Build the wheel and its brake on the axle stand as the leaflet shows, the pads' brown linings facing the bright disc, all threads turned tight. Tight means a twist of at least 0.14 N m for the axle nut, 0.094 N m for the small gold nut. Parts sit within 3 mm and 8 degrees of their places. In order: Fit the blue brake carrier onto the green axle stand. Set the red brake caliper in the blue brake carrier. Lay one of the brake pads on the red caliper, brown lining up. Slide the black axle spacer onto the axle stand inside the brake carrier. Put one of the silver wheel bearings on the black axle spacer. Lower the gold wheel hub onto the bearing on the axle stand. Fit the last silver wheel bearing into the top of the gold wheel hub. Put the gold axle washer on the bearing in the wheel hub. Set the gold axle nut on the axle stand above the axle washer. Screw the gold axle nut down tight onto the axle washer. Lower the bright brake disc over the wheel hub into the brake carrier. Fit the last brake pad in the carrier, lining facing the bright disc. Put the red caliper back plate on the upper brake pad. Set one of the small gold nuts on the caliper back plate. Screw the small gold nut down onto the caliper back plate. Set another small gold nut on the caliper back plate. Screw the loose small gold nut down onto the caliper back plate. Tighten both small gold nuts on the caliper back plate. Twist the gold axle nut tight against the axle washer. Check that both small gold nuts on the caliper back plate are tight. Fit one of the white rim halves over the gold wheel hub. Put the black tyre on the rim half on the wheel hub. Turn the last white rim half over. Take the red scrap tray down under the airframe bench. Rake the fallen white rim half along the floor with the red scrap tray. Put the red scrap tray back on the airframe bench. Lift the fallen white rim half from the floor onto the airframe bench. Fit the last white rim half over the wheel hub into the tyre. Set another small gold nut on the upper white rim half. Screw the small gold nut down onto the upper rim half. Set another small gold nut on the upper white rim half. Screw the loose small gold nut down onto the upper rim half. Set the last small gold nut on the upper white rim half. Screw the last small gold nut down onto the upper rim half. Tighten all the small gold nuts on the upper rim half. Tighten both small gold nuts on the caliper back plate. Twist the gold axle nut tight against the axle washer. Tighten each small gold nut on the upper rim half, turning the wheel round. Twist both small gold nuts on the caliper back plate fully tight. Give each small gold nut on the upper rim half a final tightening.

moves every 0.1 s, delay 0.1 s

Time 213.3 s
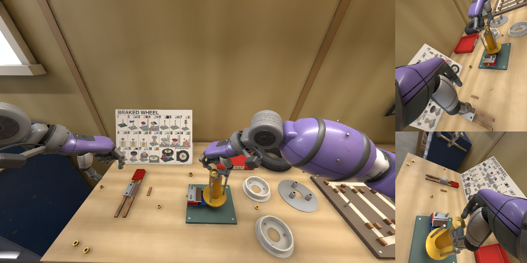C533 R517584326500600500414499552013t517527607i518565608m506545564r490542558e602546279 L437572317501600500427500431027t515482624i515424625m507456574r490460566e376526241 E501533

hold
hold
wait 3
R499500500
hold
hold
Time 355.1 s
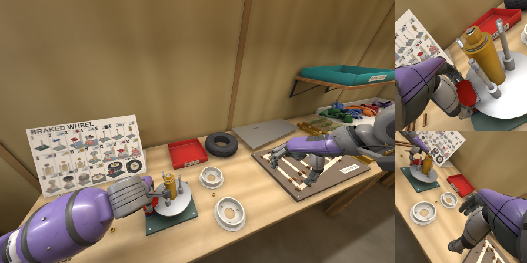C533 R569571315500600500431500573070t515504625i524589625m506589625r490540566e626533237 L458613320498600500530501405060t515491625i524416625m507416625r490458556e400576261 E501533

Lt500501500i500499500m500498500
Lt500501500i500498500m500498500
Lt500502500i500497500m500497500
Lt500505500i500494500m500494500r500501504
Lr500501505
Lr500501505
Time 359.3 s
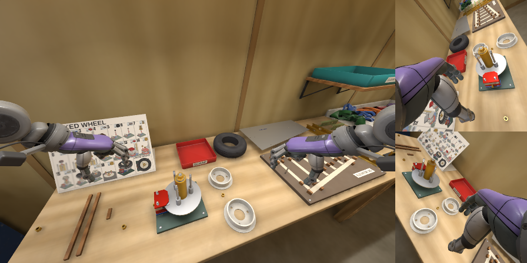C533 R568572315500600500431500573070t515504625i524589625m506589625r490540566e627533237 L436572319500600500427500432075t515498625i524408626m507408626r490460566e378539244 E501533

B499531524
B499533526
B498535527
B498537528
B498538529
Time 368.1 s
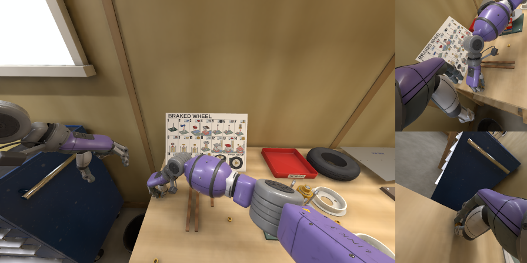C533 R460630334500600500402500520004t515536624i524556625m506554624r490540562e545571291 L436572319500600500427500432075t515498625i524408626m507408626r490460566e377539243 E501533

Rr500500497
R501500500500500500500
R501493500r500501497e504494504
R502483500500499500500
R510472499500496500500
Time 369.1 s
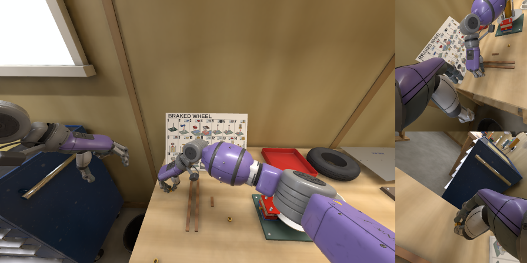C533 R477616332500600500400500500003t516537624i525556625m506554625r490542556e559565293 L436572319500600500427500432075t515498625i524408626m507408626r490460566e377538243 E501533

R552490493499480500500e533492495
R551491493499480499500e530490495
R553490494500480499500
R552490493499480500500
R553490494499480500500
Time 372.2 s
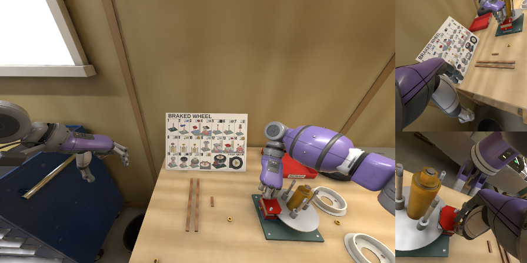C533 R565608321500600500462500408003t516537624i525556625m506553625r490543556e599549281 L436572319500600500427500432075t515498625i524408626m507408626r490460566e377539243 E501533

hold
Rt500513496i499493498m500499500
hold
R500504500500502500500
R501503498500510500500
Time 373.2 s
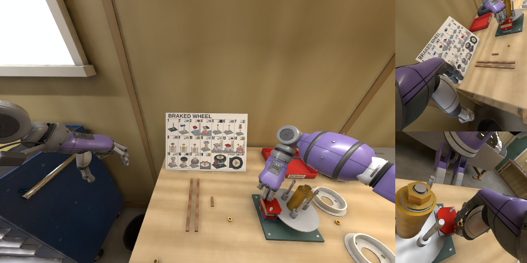C533 R565609320500600500424501435003t515536624i525556625m506553624r490543556e607550273 L436572319500600500427500432075t515498625i524408626m507408626r490460566e377539243 E501533

R500500498500557501500
R500499499500556501500e527487457
R500499499500553501500
R500500499500550501500i497492497
R499500499501546501500
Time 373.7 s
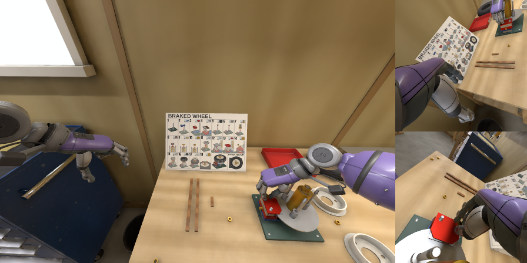C533 R565609320501600500404501527003t515537624i525556626m506553625r490543556e620545252 L436572318500600500427500432075t515498625i524408626m507408626r490460566e377539243 E501533

R499500499501542501500
R499499499500539501500
R499499499500539501500
R498500499500540501500e499513495
R498500499500543500500
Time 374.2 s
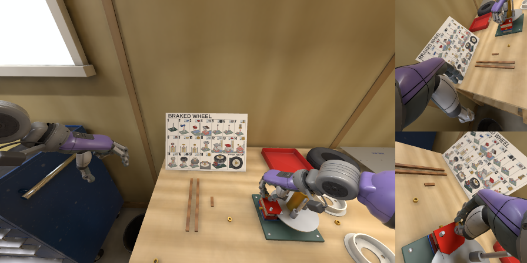C533 R565609320500600500448500586003t515537624i524557626m506553625r490543556e624542243 L436572318500600500427500432075t515498625i524408626m507408626r490460566e377538243 E501533

R499500500500548500500
R499499501501548500500
R499499501501532500500
hold
hold
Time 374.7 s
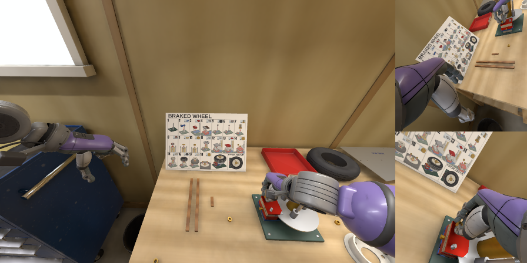C533 R565609319499600501520499598003t515537624i524556626m506553625r490543556e620553248 L436572318500600500427500432075t515498625i524408626m507408626r490460566e377539243 E501533

Rt501511496m500497499
R500501500499499500500t500505498i499496498m500499499
R500501500499497500500t500499500i500501500m500500499
R500501500500494500500m500501500
R500500500500488500500t500499500i500501500m500502500
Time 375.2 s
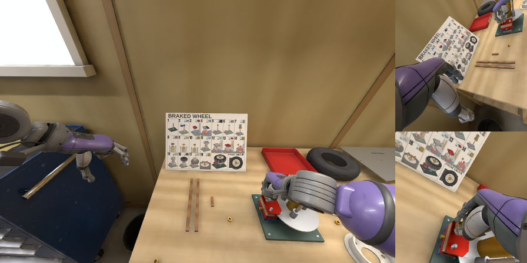C533 R565609320499600500519500598006t515535624i524558626m506554624r490543556e620553248 L436572319500600500427500432075t515498625i524408626m507408626r490460566e377539243 E501533

R500501500500471500500t500498500i500502500m500503501
R500501500499454500500t500497500i500503500m500504501
R501500499500452500500t500495500i500505500m500507501r500498504
R501499500501457500500t500497500i500503500m501508500r500497506
R501500501501461500500t500499500m501507500r500497507
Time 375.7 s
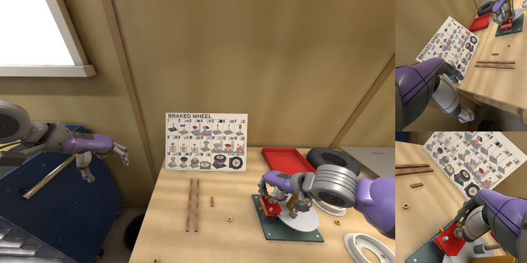C533 R565610319500600500458500591016t515531624i524562626m506561625r490541558e623546243 L436572319500600500427500432075t515498625i524408626m507408626r490460566e377539243 E501533

R501500501501460500500m500501500r500499506
R500500501500460500500
R500500500500458500500m500498500r500501502
R499499500500451500500r500501501e488510528
R499499500500445500500
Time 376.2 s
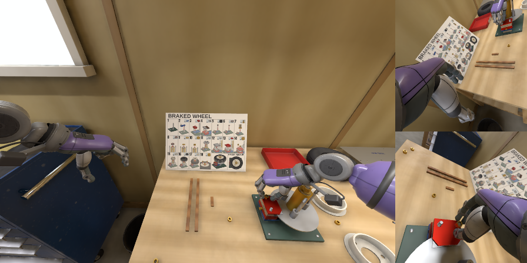C533 R565610320500600500408500540018t515531624i524563626m506563625r490540565e622547247 L436572319500600500427500432075t515498625i524408626m507408626r490460566e377538243 E501533

R499499501500443500500
R499500501500443500500
R499500501500442500500e469506545
R499500500500442499500
R500500500500443498500e468496538
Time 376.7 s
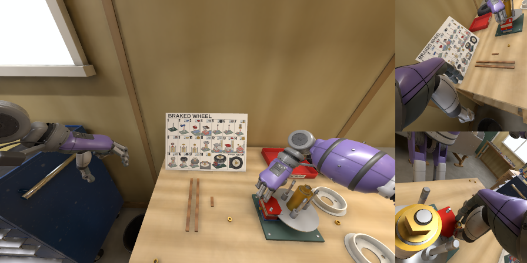C533 R565609320498600501418499443018t515531624i524563626m506563625r490541566e610552268 L436572318500600500427500432075t515498625i524408626m507408626r490460566e377538243 E501533

R500500500500450498500
R500500500500470498500
hold
R501500500500498499500
R501500500
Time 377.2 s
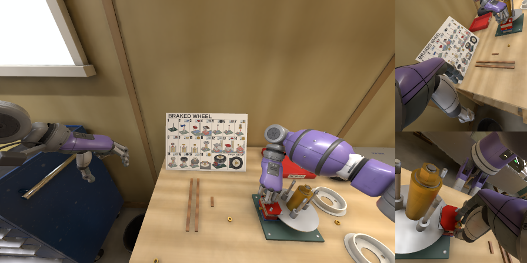C533 R565609320499600500462500408018t515531624i524563626m506563625r490541566e600552279 L436572319500600500427500432075t515498625i524408626m507408626r490460566e377539243 E501533

hold
R500501500500501500500t500503500i500495499m500496500
R500501500500502500500t500504500i500494499m500495500
R500500500500503500500t500504500i500494500m500495500
R500500500500504500500t500504500i500496500m500495500
R501500500500506500500t500504500i499501500m500499500
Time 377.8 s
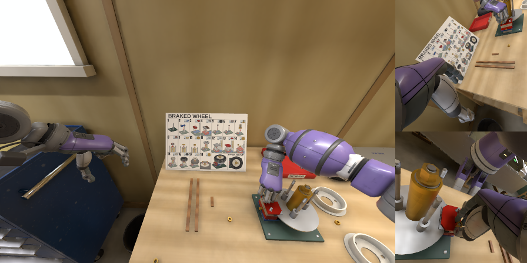C533 R565609320499600500460500408010t515534624i524558625m506559625r490541566e600552279 L436572319500600500427500432075t515498625i524408626m507408626r490460566e377539243 E501533

R501500500500509500500t500502499i499498499m500498499
R501500500500517500500t501507497i499495498m500496497r500500498
R500500500500533500500t501508497i499494498m499494497r500500497
R501500500500548500500r500500497e527498471
R501500500500555501500t501509497i499495498r500500497
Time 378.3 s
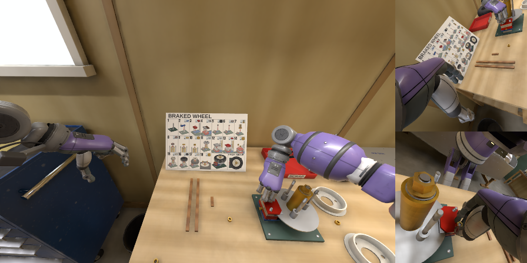C533 R565610320500600500436500423006t515536623i524557625m506557625r490541564e604553275 L436572319500600500427500432075t515498625i524408626m507408626r490460566e377539243 E501533

R500500499500557501500t502510497i498494498r500500497
R500500499500556501500t502511497i498493498m500495498r500500497
R500499499500555501500r500501497e525485459
R500499499500553501500r500501497
R500500500500549500500t502511496i499492497m500494498
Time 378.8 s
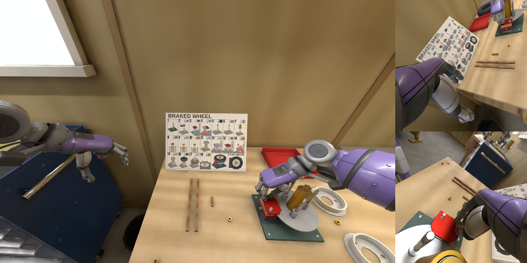C533 R565610320500600500401500513004t514537624i524556625m506556624r490541559e619549254 L436572319500600500427500432075t515498625i524408626m507408626r490460566e377539243 E501533

R500500500500545500500
R500500500500540501500r500501499
R499500499500539501500
R499500499500540501500e501507491
R499500500500542500500e498518495
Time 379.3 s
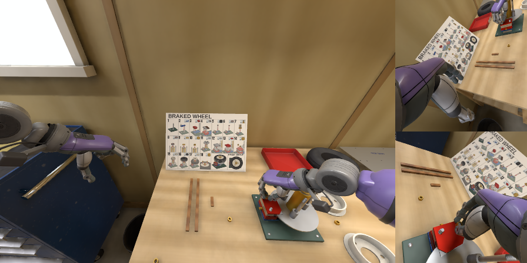C533 R565610320500600500438500579003t514537623i525556625m506555625r490542557e624544243 L436572319500600500427500432075t515498625i524408626m507408626r490460566e377539243 E501533

R499500500500544500500
R499500500500549500500
R499499501501547500500
R499499501501528500500
R500499501500510500500
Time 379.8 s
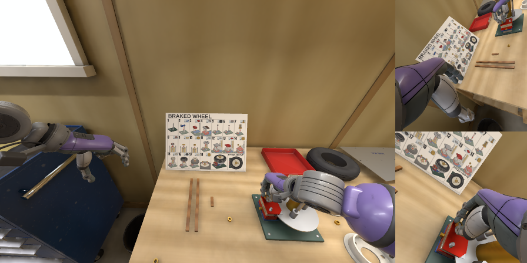C533 R565610320499600501513500599003t514537623i525555625m506555625r490543556e620555246 L436572319500600500427500432075t515498625i524408626m507408626r490460566e377539243 E501533

Rt503512496r500501499
Rt503511497i498494498m500496498
hold
Rt503509497i498495498
R500500500500499500500t501504499i499498499m500499499
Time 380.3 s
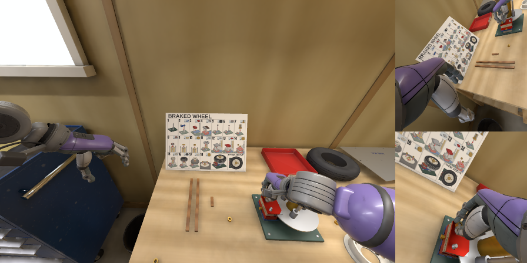C533 R565610320499600501521499598004t514537624i524555625m506555625r490544556e619556247 L436572319500600500427500432075t515498625i524408626m507408626r490460566e377539243 E501533

R500500500500498500500t500500499i501500500m500501500
R500500500500495500500t500499500i500501500
R500500501500490500500t500499500i500502500m500502500
R500501500499475499500t500498500i500502500m500503500
R500501499499458499500t500497500i500504500m500504500
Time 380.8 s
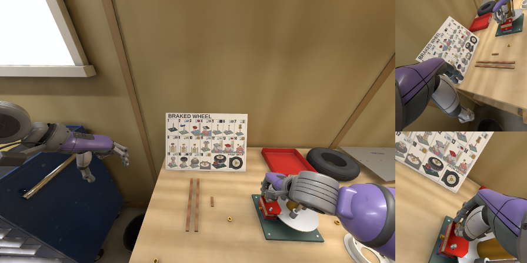C533 R565610320499600501514499599008t514534624i525557625m506557625r490544555e620555246 L436572319500600500427500432075t515498625i524408626m507408626r490460566e377539243 E501533

R501500499500453500500i500503500m500503500
R501500500500456501500t500499500m500502500
R501500501500459501500t501500500i500502500m500502500r500498504
R501500501500459501500r500497506
R501500501501459500500t501499500i499502500m501501500r500498507e496501513
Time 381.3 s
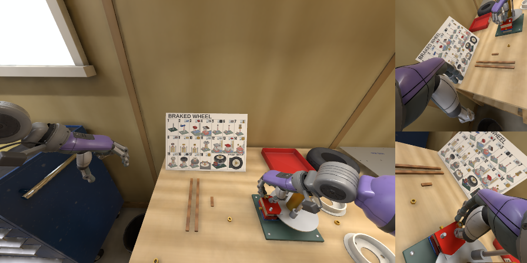C533 R565610320500600500442500582014t514532624i525561625m506562625r490543556e623547242 L436572319500600500427500432075t515498625i524408626m507408626r490460566e377539243 E501533

R500500501501457500500r500499506
R499499501500452500500
R499500500500446500500r500500503
R499500500500443500500
R499500500500443500500
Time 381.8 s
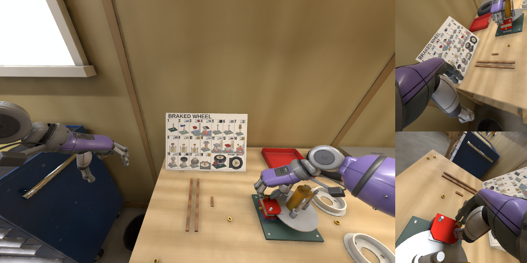C533 R565610320500600501401500513017t515531624i524563625m506562625r490540565e618552254 L436572319500600500427500432075t515498625i524408626m507408626r490460566e377539243 E501533

R499500500500443499500e470504545
R499500500500443499500
R500500501500443498500e469496539
R500500500500447498500e473492532
R500499500500468498500
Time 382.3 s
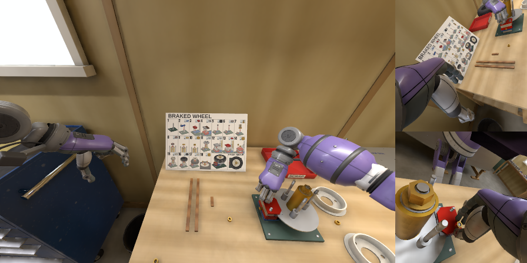C533 R565610320498600501437500422017t515531624i524563625m507562625r490541566e603554275 L436572319500600500427500432075t515498625i524408626m507408626r490460566e377539243 E501533

R500499500500487499500
hold
R501501500
Rt500502500i500498500m500497500
R500500500500502500500t500503500i500496500m500496500
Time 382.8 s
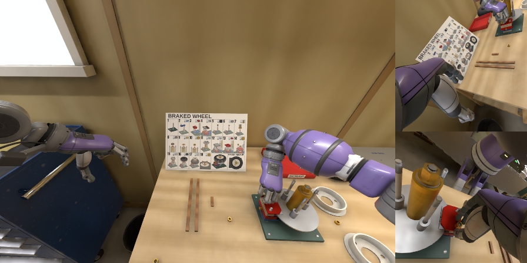C533 R565609320499600501462500408017t515531624i524563625m507562625r490541566e599553279 L436572319500600500427500432075t515498625i524408626m507408626r490460566e377539243 E501533

R500500500500503500500i500496500m500496500
R501500500500504500500t500503500i500496500m500496500
R500500500500506500500t500503500i500501500m500496500
R500500500500509500500i500501500m500501500
R500501500500515500500t500499500i500499499m500499499
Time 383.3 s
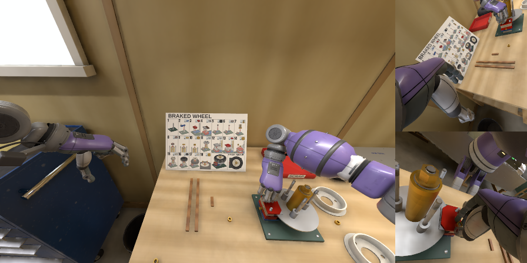C533 R565609320499600501456500410009t515535624i524560626m507558626r490541566e600553279 L436572319500600500427500432075t515498625i524408626m507408626r490460566e377539243 E501533

R501501500500531500500t501504499i499495499m499497499r500500499
R501500499500547500500t501510497i499493498m499494498r500500497e526499472
R501500499500555501500t501513496i499493498m499493497
R501500499500557501500r500500497
R501499499500557501500t503513496i499494498r500500497
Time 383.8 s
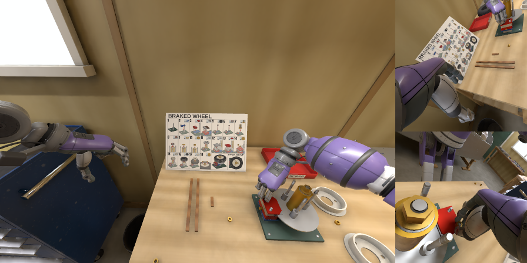C533 R565610320500600501413501451006t514536624i524558625m506556625r490541564e609553268 L436572319500600500427500432075t515498625i524408626m507408626r490460566e377539243 E501533

R500499499500555501500i498493498r500500497e527485458
R500499499500553501500r500500497
R499500499500550501500i498492497m501496499r500501497
R499500499500546501500
R499500499500541501500i498491497r500501498
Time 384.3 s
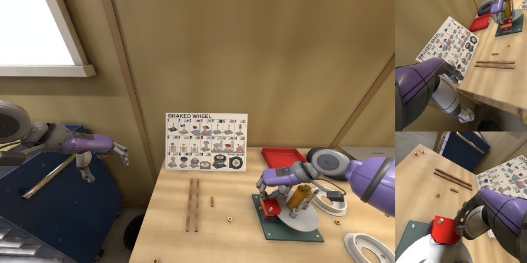C533 R565610320501600500411501545004t514537624i524558625m506554624r490541559e622547248 L436572319500600500427500432075t515498625i524408626m507408626r490460566e377539243 E501533

R498500499500539501500
R498500498500540500500m500497499r500501498e501506491
R498500499500541500500e497518495
R498500500500545500500
R498500500500551501500
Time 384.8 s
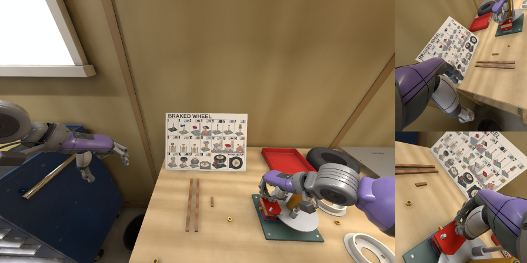C533 R565610320500600500463500593004t514537624i524558625m506553624r490543556e623548242 L436572319500600500427500432075t515498625i524408626m507408626r490460566e377539243 E501533

R498499501501547501500
R498499501501528500500
hold
Rt504513495
hold
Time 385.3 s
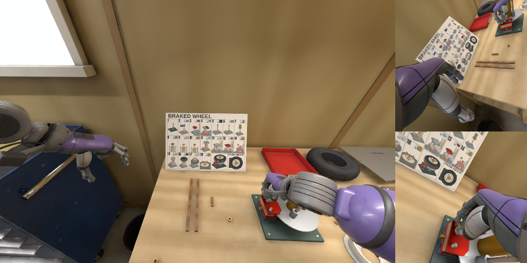C533 R565610319499600501521499598004t514537624i524557625m506554625r490543556e619557247 L436572319500600500427500432075t515498625i524408626m507408626r490460566e377539243 E501533

Rt503508498i499495499m500498499
R498499501500498500500t500501500i500499500m500499500
R498499501500496500500t500499500i500501500m500501500
R498500501499492500500t500499500i500502500m500502500
R498500501499483500500t500499500i500502500m500503500
R499501500499466499500t500498500i500503500m500503500
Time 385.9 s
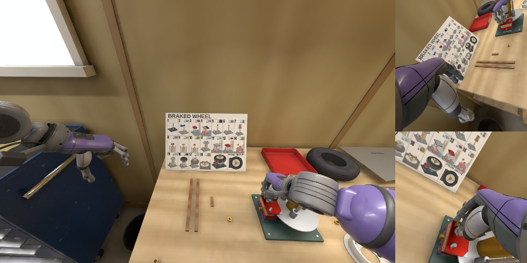C533 R565610320499600501516499599007t513534624i525559626m506554625r490543556e619557246 L436572319500600500427500432075t515498625i524408626m507408626r490460566e377539243 E501533

R500501499499454499500t501496500i500503500m500504500
R500500500500454500500t501498500m501504500
R500500501501458501500
R501500501501459501500
R502499501500460500500m500502500r500499503
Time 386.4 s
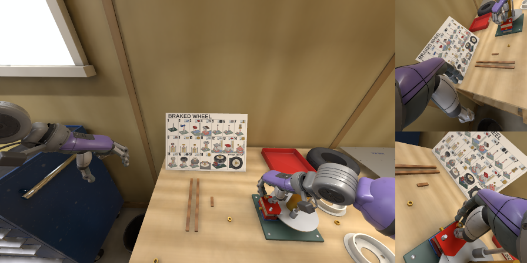C533 R565610320500600500448500585015t514531624i525562626m507561625r490543556e623548242 L436572319500600500427500432075t515498625i524408626m507408626r490460566e377539243 E501533

R500499501500459500500i499501500r500499505
R499500501500454500500r500499505e490510524
R499500500500449500500t501499500r500499506
R499500500500443500500r500499505
R499499501500441500500
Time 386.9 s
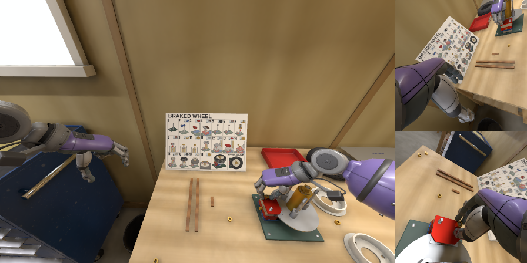C533 R565610320500600500403500524016t514531624i524563626m507562625r490541562e619551251 L436572319500600500427500432075t515498625i524408626m507408626r490460566e377539243 E501533

R499500501500443500500e471507545
R499500500500443499500r500500501
R500500500500442499500e468497541
R500500500500442499500e469492537
R500500501500456499500
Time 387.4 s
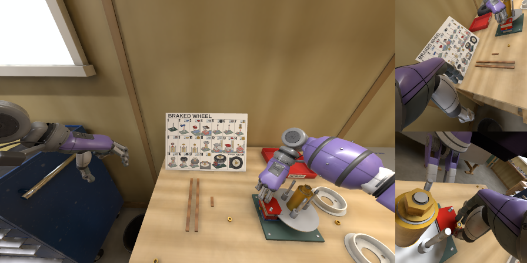C533 R565609320498600501429499430017t515531624i524563626m507563625r490540566e605555273 L436572318500600500427500432075t515498625i524408626m507408626r490460566e377538243 E501533

R500500500500479498500e490493512
hold
hold
Ri500498500
R500501500500501500500t500504500i500494500m499495500
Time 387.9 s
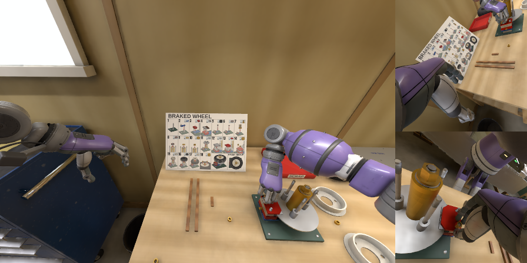C533 R565610320499600500462500408017t515531624i524563626m507563625r490540566e599552280 L436572319500600500427500432075t515498625i524408626m507408626r490460566e377539243 E501533

R500501500500503500500
R500500500500504500500t500504500i500494499m500495500
R501500500500505500500t500504500i500498499m500495500
R501500500500508500500t500501500i500498500m500499500
R501500500500514500500t501506498i499496499m500498498r500500499
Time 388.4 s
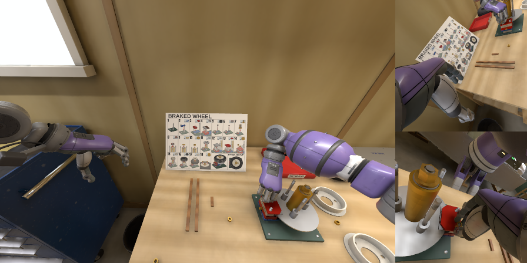C533 R565610320499600500457500410008t515534624i524558626m506558626r490540566e600553279 L436572319500600500427500432075t515498625i524408626m507408626r490460566e377539243 E501533

R501501500500530500500t501511496i498493497m500495496r500500497
R500500500500546500500t501509497i499494498m500495497
R501500500500555500500r500500497e531497464
R500500499500556501500t502509497i499494498m500495498r500500497
R500500499500556501500t503510497m499494498
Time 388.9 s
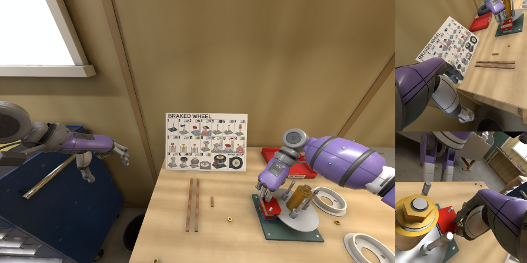C533 R565610320500600500413500451005t514537624i524556625m506557624r490541563e609553268 L436572319500600500427500432075t515498625i524408626m507408626r490460566e377539243 E501533

R500500499500556501500i498493498r500500497
R500500499501553501500t503512496i498493498m500494498
R500500499501551500500m500495498r500501497
R500500500500547500500i498492497
R500500500500542501500
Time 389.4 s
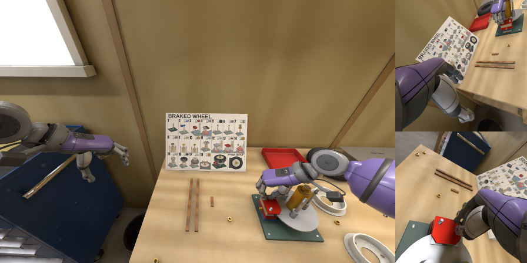C533 R565610320501600500411500545004t515537623i524556626m506556625r490541558e622548248 L436572319500600500427500432075t515498625i524408626m507408626r490460566e377539243 E501533

R499500499500539501500t503512496r500501498
R499500499500539501500
R498500500500542500500e498515496
R499500500500545500500
R499500500500550500500
